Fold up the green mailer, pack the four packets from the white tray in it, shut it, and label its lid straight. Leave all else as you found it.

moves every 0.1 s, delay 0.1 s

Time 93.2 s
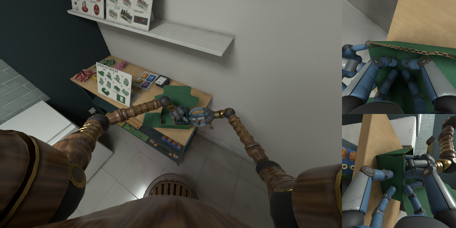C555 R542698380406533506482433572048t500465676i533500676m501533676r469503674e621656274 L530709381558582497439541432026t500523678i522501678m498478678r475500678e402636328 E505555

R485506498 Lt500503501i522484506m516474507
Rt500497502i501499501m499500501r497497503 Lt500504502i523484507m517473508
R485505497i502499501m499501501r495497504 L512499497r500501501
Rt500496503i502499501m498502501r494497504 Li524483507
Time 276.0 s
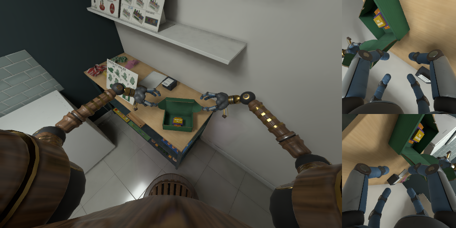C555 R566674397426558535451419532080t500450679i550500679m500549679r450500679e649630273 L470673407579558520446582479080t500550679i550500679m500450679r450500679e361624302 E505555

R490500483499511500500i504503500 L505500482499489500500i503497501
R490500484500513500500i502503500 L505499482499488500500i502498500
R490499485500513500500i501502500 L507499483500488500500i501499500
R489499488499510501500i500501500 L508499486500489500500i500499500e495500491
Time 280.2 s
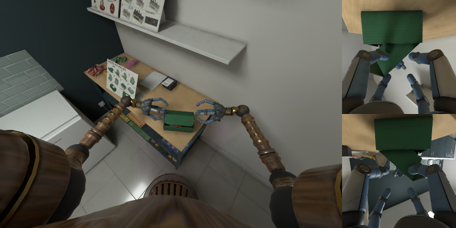C555 R552673376405528516469430436079t500451679i549499679m501549679r450500679e630653262 L487679383595532494482565574079t500550679i549500679m500451679r450500679e380650291 E505555

R498490493486510495500
R497490493486510495500 Lm501499500
R497491493485510495500
R498491493485510495500e519482499
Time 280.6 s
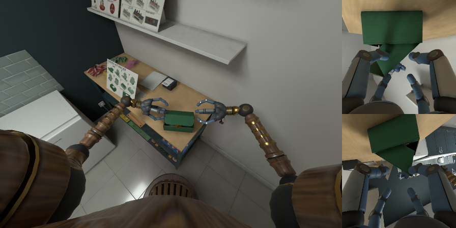C555 R551669374411539523455421458079t500451679i550500679m500549679r450500679e636649256 L488679384595532494482565574079t500550679i549500679m500451679r450500679e380650291 E505555

R497491493486510495500
R497490493486510495500
R497490493485510495500
R497490494485510495500 Lm502499500
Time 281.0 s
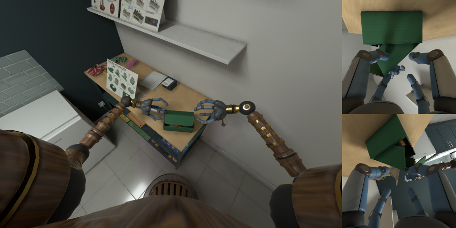C555 R551666372417550526445419481079t500451679i550500679m500549679r450500679e644641256 L488679384595532494482565574079t500550679i549500679m500451679r450500679e380650291 E505555

R497491494486510494500
R497491494486509494500
R497490493485509495500
R496490494485510495500 Lm501499500
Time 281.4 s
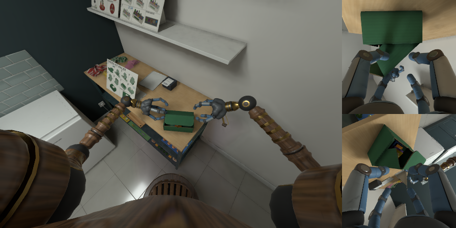C555 R550662369428564525436424512079t500451679i550500679m500549679r450500679e651632260 L488679384595532494482565574080t500550679i549500679m500450679r450500679e380650291 E505555

R496490494486510495500e509477522
R497491494486510495500
R497491494485510495500
R496491494485510495500
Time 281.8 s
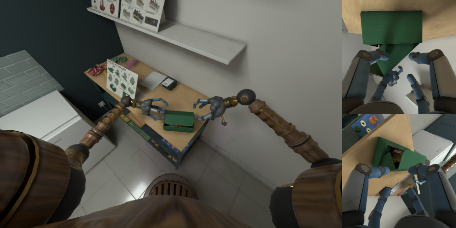C555 R549659367435573521435433535079t500451679i550500679m500549679r450500679e655622269 L488679383595532494482565574080t500550679i549500679m500450679r450500679e380650291 E505555

R496491494485510494500
R496492494486509494500
R493493495487509493500 Lm502499501
R490496497487508492500
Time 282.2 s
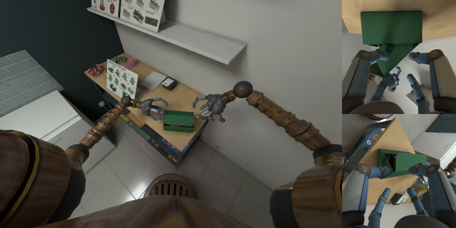C555 R548656364446583511438451561079t500451679i550500679m500549679r450500679e656614279 L488679383595532494482565574080t500550679i549500679m500450679r450500679e380650291 E505555

R484501498489506490500e489477543
R479505499490505488500e483476549
R474508500492504486500e474477555
R470511502493502484500e466478559
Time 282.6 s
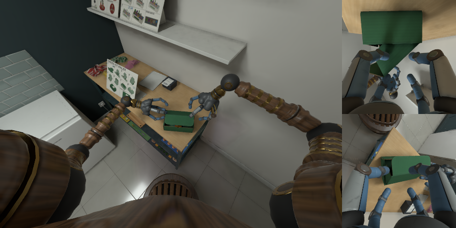C555 R541657364461592501438473574079t500451679i550500679m500549679r450500679e652604297 L487679383595532494482565574080t500550679i549500679m500450679r450500679e380650291 E505555

R467513502494501483500
R465514502494500482500 Lm501500500
R465515502494500482500
R468514502495501483500
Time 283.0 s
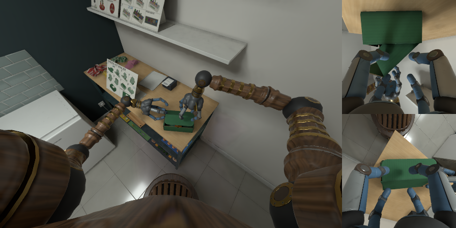C555 R527664364487599492435498576079t500451679i550500679m500549679r450500679e634595322 L488679383595532494482565574080t500550679i549500679m500450679r450500679e380650291 E505555

R480508501498500490500
R494502499500500497500
Lm502501499
hold
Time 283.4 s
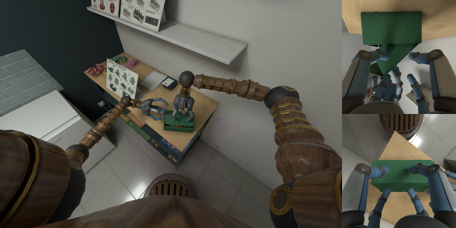C555 R521667365500599488436509576079t500451679i550500679m500549679r450500679e618592334 L488679383595532494483565574081t500550679i549500679m500449679r450500679e381650290 E505555

hold
hold
hold
hold
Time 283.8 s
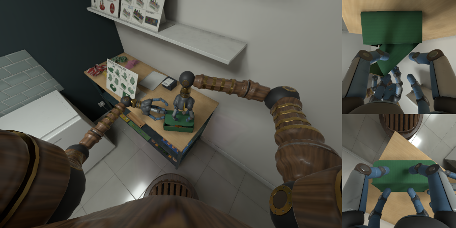C555 R521667365499599488436508577079t500451679i550500679m500549679r450500679e618592334 L488679383595532494482565574080t500550679i549500679m500451678r450500679e380650291 E505555

hold
hold
R502504500501500500500e499498501 Lt500494500i494500500m500504500r505500500
R502509502503500500500 Lt500488500i488500500m500510500r511500500
R502511502505500499500 Lt500488500i488500500m500511500r512500500
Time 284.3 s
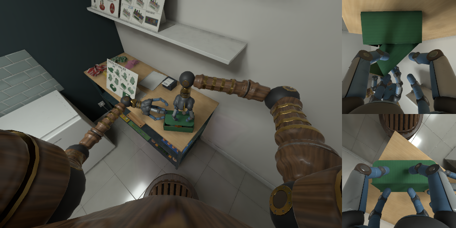C555 R521668365499599489436508577079t500451679i550500679m500549679r450500679e618592334 L488679383595532495482565574078t500548679i548500679m500451678r451500679e380650290 E505555

R501511500508500499500 Lt500488500i487500500m500511500r512500500
R501511498512500499500 Lt500488500i487499500m501512500r512500500
R501512497516500499500 Lt500489500i487499499m501512500r512500500
R501515497518499498500 Lt500494500i493499499m501512500r506500500
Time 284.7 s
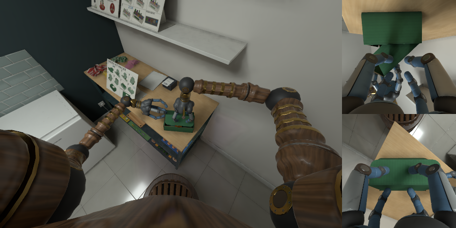C555 R521672366500600498436502577079t500451679i549500679m500550679r450500679e620593333 L488679383595532494482565574053t500534679i536501680m499462679r464500679e381650290 E505555

R501517498518500498500 Lt500497500i494499499m500505500r506500500
R501519496517500498500e500509497 Lt500499499i498499499m500501499r502500499
R500520494517500498500e498510498 Lt500495498i493499497m500504497r506500497
R500519491517500498500e496513498 Lt500499500i498500500m500502500r501500500
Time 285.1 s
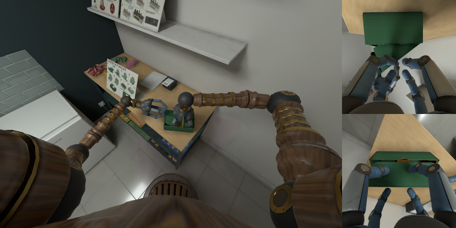C555 R521680367503596527436481574080t500451679i550499679m500550679r450500679e621597332 L488679383595532494482565574033t500525679i527500679m500473679r474500679e380650291 E505555

R500517490513500499500t500499500i499502500e496515497 L499498499m500502501r500500501
R500513489502500500500e498510498 L488493500t500502501e492494502
R500513488490500500500r503497500e500504499 L478488502500499501500
R500514489483500501500m505494499r506495500e500502499 L477488503500498504500
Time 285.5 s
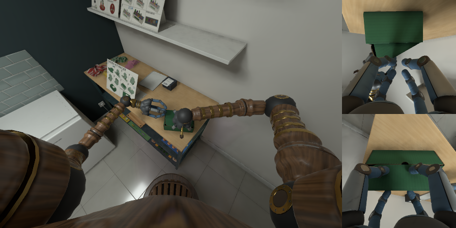C555 R521685365504590544435468569084t500450679i550500679m496554679r447504679e620601331 L487679383595532494483565574029t500524679i525500679m500475679r475500679e379649291 E505555

R500517490479500501500m506490499r509494500 L482490502499497506500
R501522492477500502500i500499500m513487499r513488499 L489493503499494510500
R502527492475499502500m516484500r517486499 L494495504498492514500
R502532491478499502500m519482500r521484499 L497497503498492516500
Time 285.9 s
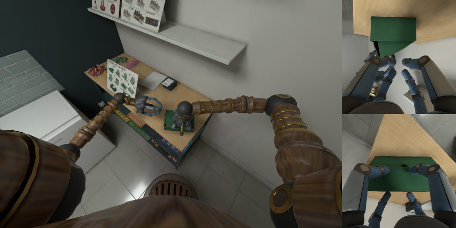C555 R520685363503596528436480574091t500450679i550501679m487560678r438511679e621600332 L477674386591541500472563572030t500525679i525500679m500475679r475500679e372644290 E505555

R501501501500500500500m520480500r523482499 L502501501500500499500
R501501500500500500500m521478500r526481499
Rt500501500m512486498r515491498
Rr508495499
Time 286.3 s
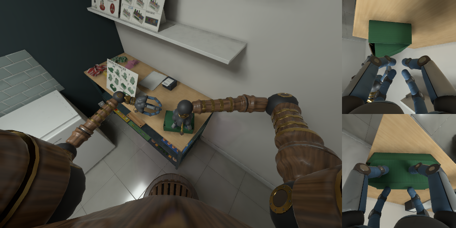C555 R520683363502595530436478573079t500448679i550499679m503547678r453497678e620599331 L477675386589546502466562570030t500525679i525500679m500475679r475500679e370643290 E505555

Rt500504499m505496499r504496499
R502500498t500505499i498502500m500499500r501497499
Rm498501501r498502500
Rt500505498m497503500r496503500
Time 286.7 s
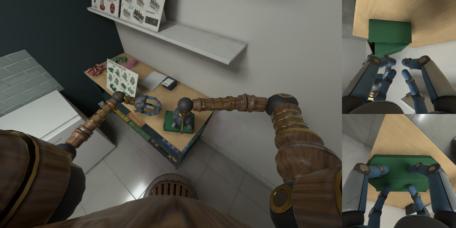C555 R520684362501597524436483575073t500448679i551499679m509541678r461492678e621599331 L477674385589545502466562571030t500525679i525500679m500475679r475500679e370642289 E505555

Rt500504499m496504501r494504501
Ri498501499m499505500r492506501
Rm496505500r493505501
Rm497505500
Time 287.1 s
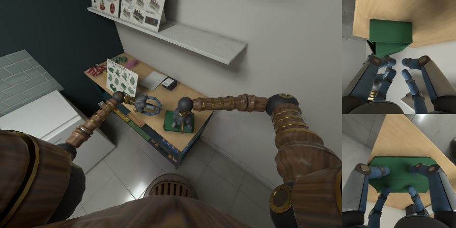C555 R520684362501597523436483575073t500452678i550500679m506545679r455496678e621599331 L477674385589545502467562571030t500525679i525500679m500475679r475500679e370642289 E505555

Rm495503501
R501498501498501500500t500499500r499501500
R502497502495501500500m498501500
R502496503494501500500t500498500
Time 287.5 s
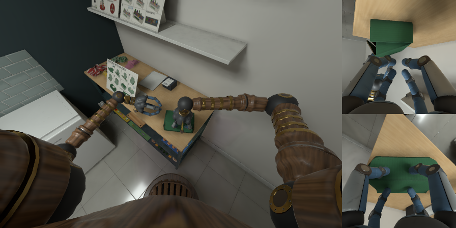C555 R520684363502598521437485576077t500452678i549500679m501549679r451500679e621599331 L477674385589545502467562571030t500525679i525500679m500475679r475500679e370642289 E505555

R502494504493501500500i499500500
R502490505493501500500
R501487507494501501500
R501487507494500501500
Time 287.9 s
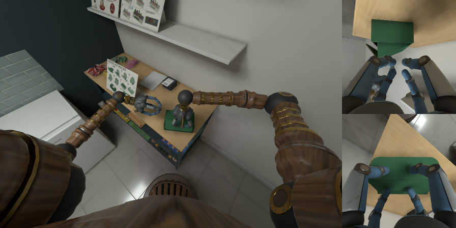C555 R521681364502599511438493578079t500451678i550500679m500550679r450500679e620597332 L477674385589545502467562571030t500525679i525500679m500475679r475500679e370643289 E505555

R502487508495500501500e496490505
R502492505e498493503
hold
hold
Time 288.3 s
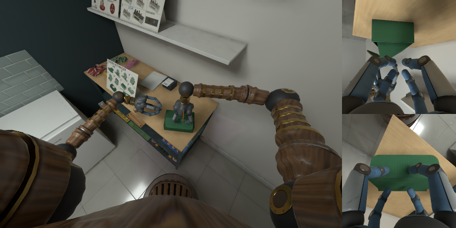C555 R521677367501600504438498578080t500451678i550499679m500550679r450500679e619594333 L477674385589545502467562571030t500525679i525500679m500475679r475500679e370643289 E505555

Ri499502500
R501500499499500500500
R500498498495500500500
R500497498491500501500
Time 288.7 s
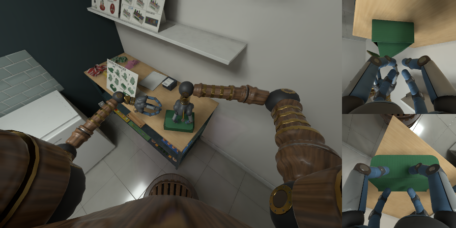C555 R521677367500600503438498578080t500451678i550500679m500550679r450500679e619595333 L477674385589545502467562571030t500525679i525500679m500475679r475500679e370643289 E505555

R500496496492500501500
R500496494496500500500i500499500
R500496490504500499500i501499500
R500496487511500499500
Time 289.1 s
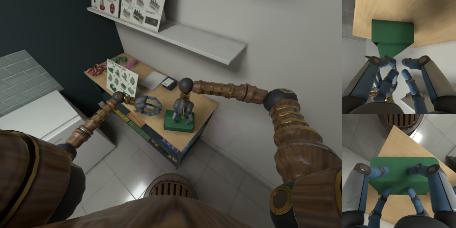C555 R521675365500600493438505578080t500451678i549501679m500550679r450500679e618595333 L477674385589545502467562571030t500525679i525500679m500475679r475500679e370643288 E505555

R500496486515500498500
R499496486515500498500e503494500
R499497491509500499500e501495501
hold
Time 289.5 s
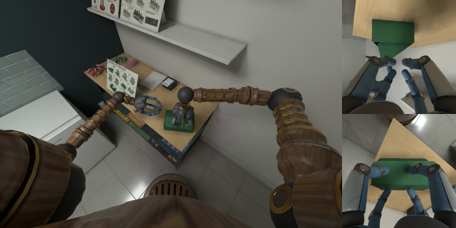C555 R520674361502599514438491578080t500450678i550500679m500550679r450500679e620593333 L477674385589545502467562571030t500525679i525500679m500475679r475500679e370643289 E505555

hold
hold
hold
R502499498
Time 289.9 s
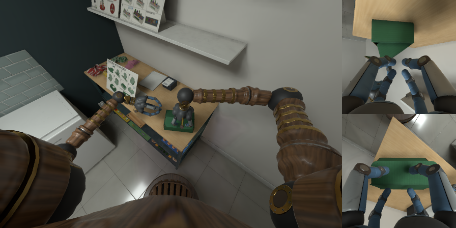C555 R520674361502599514438490578080t500450678i550500679m500550679r450500679e620593333 L477675385589545502467562571030t500525679i525500679m500475679r475500679e370643289 E505555

hold
R502499498
hold
hold
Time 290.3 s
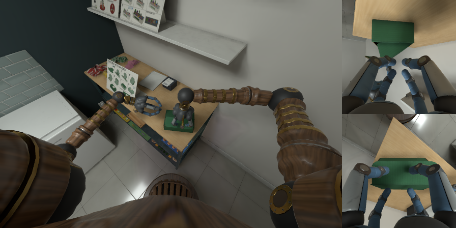C555 R521673360502599514438490578080t500450678i550500679m500550679r450500679e621593333 L477674385589545502467562571030t500525679i525500679m500475679r475500679e370643289 E505555

hold
R500503499505500500500
R499506500510500500500
R500507500513500499500
R501508501514500498500
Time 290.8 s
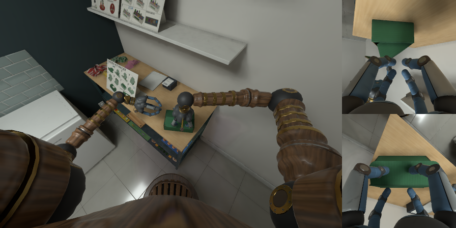C555 R520675361503597524438483576080t500450678i550500679m500550679r450500679e621594332 L477674385589545502467562571030t500525679i525500679m500475679r475500679e370643289 E505555

R501509505514500498500
R502509509513500499500e496504501
R503509512e498500501
R503509513499500500500
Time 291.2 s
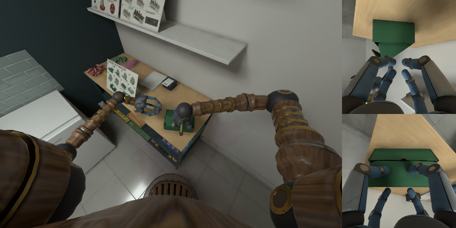C555 R520679364505591540437471572080t500450678i550500678m500550679r450500679e619596333 L477674385589545502467562571030t500525679i525500679m500475679r475500679e370643289 E505555

R502506508i500500501
Rt500500501
hold
Ri499501500
L501501499500501501500
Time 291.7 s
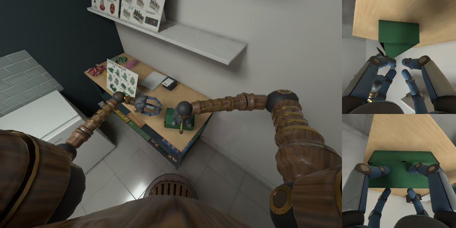C555 R521681368505592539437472573080t500450679i550499679m500550679r450500679e619596333 L477675385589545502467562571030t500525679i525500679m500475679r475500679e370643289 E505555

L505512499500504504500
Rm501499500 L508523499500507506500
Rt500500499i498501499 L510528499500508507500e508493524
L510528499501507507500e508492524
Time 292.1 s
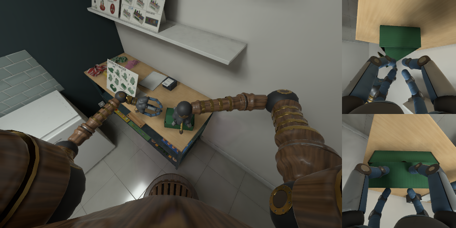C555 R521681368505592540437472573080t500450679i550500679m500550679r450500679e619596333 L478678385587549498467561572030t500525679i525500679m500475679r475500679e372642293 E505555

L510526498501506507500
L511523497500504505500
L511518497500502503500
Ri498502500 L509515497
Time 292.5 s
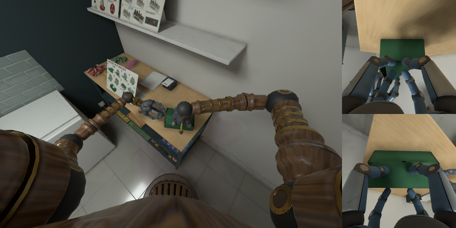C555 R521681368505592540437472572080t500450678i550499679m500550679r450500679e619596333 L482691385582556490470558576030t500525679i525500679m500475679r475500679e375640301 E505555

L505512498
L503510499
Rm502498500 L502506499
R501500500 Lr502503499
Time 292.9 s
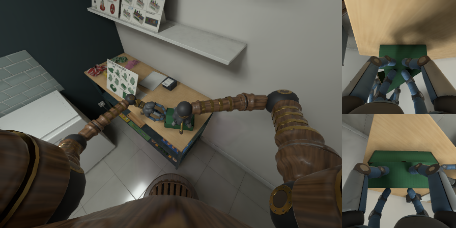C555 R521681368505592540437472572080t500450678i550500679m500550679r450500679e619596333 L484698384581557489470558576032t500525679i525500679m498473679r474498679e378642301 E505555

R501500501503501500500 Lm503503499
R502500502506502499500 Lm504504499r503504499
R502500503506502499500 L503504498r504505499
R502500505504501499500m499501500 Lm504505499
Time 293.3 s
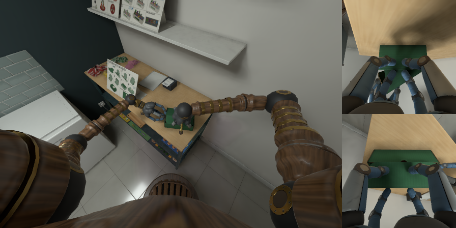C555 R521681369505591542438470572079t500450678i550500679m501549679r450500679e619597333 L484698385581557489470558576033t500525679i525500679m498473679r473497679e378643302 E505555

R502502508501501500500 Lm505505499r504506499
R503503510498500501500 Lm505506498r505506498
R503502507 Lm506506498r505506498
R502501503 Lr505507498
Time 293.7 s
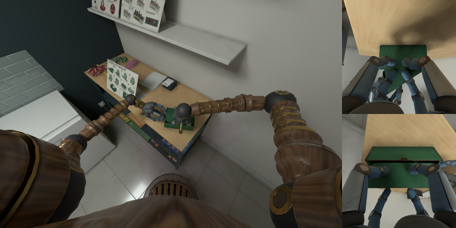C555 R521682371506589545438468572079t500450678i550499679m501549679r450500679e619597333 L484698385582557489470558576032t500525679i525500679m498473680r473498680e378643302 E505555

R501500500500501500500 Lm506506498r506507498
R501500500 Lm507507498
R501501500
R501504498502500500500i497502499 Lr506507497
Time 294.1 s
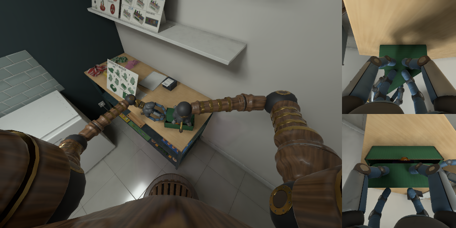C555 R522682373506590544439469572080t500450678i550500679m500550679r450500679e619597333 L485698385582557489470558576031t500525679i525500679m498474679r474498679e378643302 E505555

R501507496503500499500 Lm507507497r506508497
R500509495504501499500
R500510494504501499500e495507501 Lm507507497r506508497
R500511493e496505501 Lm507507497r506507497
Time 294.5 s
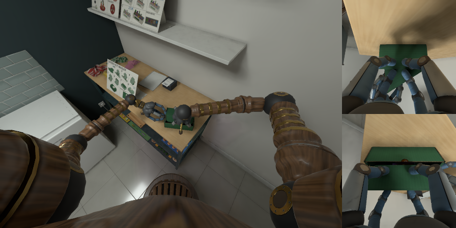C555 R521685372506588547438466571080t500450678i549500678m500550679r450500679e618599333 L485697385582556489470558576031t500525679i525500679m499475679r474499679e378643302 E505555

R500510492498500500500i498502500 Lm508507497
R500508492491500501500r501498500 Lr507507497
R500505492485500502500r502498500 L502506499
R500504494482500503500i501499500m502497499 Lr507508497
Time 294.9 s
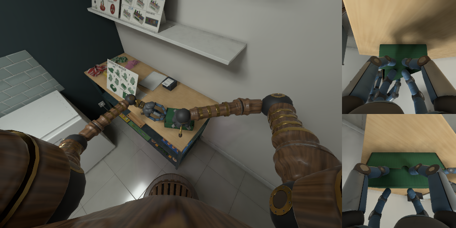C555 R521689369506589546438467572082t500450678i549501679m499552679r449501679e618601333 L485697385582556489471558576030t500525679i525500679m499475679r475499679e378643302 E505555

R500505496482500503500r502498500 L500505499
R500506498482500503500m502497499r502498500e499498501 L492498500e494494503
R500508498483500503500e497500502 L484490502e488489502
R500508498488500502500 L481484504500497505500m504504498r505504498
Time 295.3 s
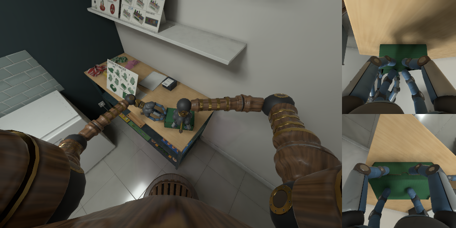C555 R521691366503598519439487578080t500450678i549501679m500550678r450500679e618600332 L483697385581557488470558576029t500525679i525500679m502477678r476502678e377642302 E505555

R500507497494500501500m499500501 L485481504501495507500m495497502r497495502
R500506497500500501500m499501501 L492482504501492510500m494495502r495493502
R501503497502500500500 L497484505500490514500m495495502r495495502
R505488502499500501500r502500500 L499485506500489515500
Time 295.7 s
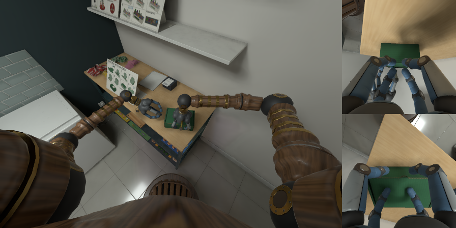C555 R521694365501600508439495579079t500450678i549501679m501548678r450499679e618601331 L477691386577563493461555574026t500525679i525500679m503479678r479504677e370635300 E505555

R509470508495500501500 L499486508501489515500
R511459510493501501500r500501500e507478503 L498486508501489515500
R509461509494500501500r499501500e505477504 L498486507500489515500
R505476505496500501500e502486503 L499486506500489515500
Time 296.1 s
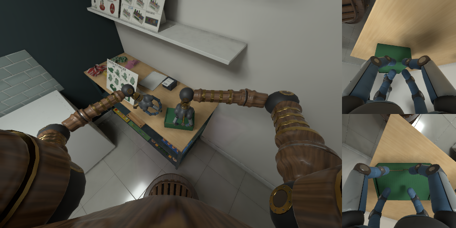C555 R523683367500600503440498580080t500450678i549501679m500550679r451499679e620595332 L475685391559581507436542564030t500525679i525500679m500475679r476500679e365624307 E505555

R502491501 L499486506501489515500
L499486507501488516500
L499486507501488516500
L500487507500489515500
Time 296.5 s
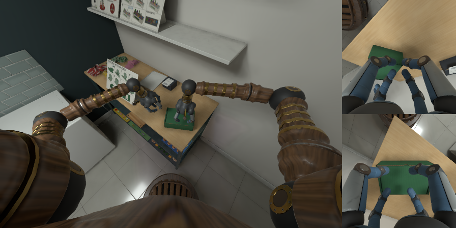C555 R524677369499600500440500580080t500450678i549501679m500550679r450500679e621591333 L473679395537592516418524551030t500525679i525500679m500475679r476500679e366612318 E505555

L500487507500489515500
L499487508500489516500e524474534
L499488507501490515500e525476531
L500492503501493509500
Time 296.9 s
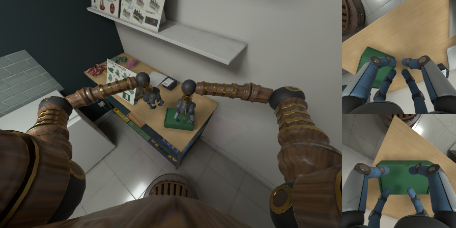C555 R524677369500600500440500580080t500450678i549501679m500550679r450500679e621591333 L471674398512597520407504536030t500525679i525500679m500475679r476500679e373602331 E505555

hold
R500499498 L500499499500500501500
hold
Lt500501500i501500500m500499500r499500501
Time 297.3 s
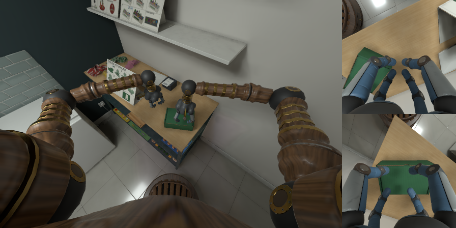C555 R524677368499600500440500580080t500450678i549501679m500550679r450500679e621591332 L471672400503598521405496530030t500525679i525500679m500475679r476500679e377598335 E505555

Lt500512504i517500506m500488504r483500506
Lt500538508i553500508m500460508r447500508
Lt500560505i594500494m500436505r406500493
Lt500563498i591500481m500434497r409500481
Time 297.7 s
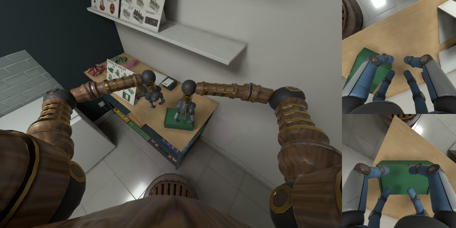C555 R524677368500600500440500580080t500450678i549501679m500550679r450500679e621591332 L471672400502598521405496530044t500533682i534500683m500469681r466500683e377598335 E505555

Lt500545493i561500477m500451492r439500477
Lt500526493i528500484r473500485
Lt500512496i513500490r484500489
Li511500491r488500491
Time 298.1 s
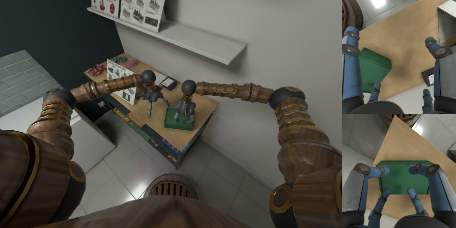C555 R524677368500600500440500580080t500450678i549501679m500550679r450500679e621591332 L471672400502598521405496531188t500604682i632500669m500396681r368500668e377598335 E505555

Lt500501499
R501500499500499499500t500501501i498499501m500497500r503500500 L500500500500499499500t500493500m500503500
R506499503501492499500t500507501i492499501m500491500r509500500 L503501511500495494500t500487500m500508500
R510499508502485498500t500511500i488500500m500487500r512500500 L506503522501490489500t500488500m500511499
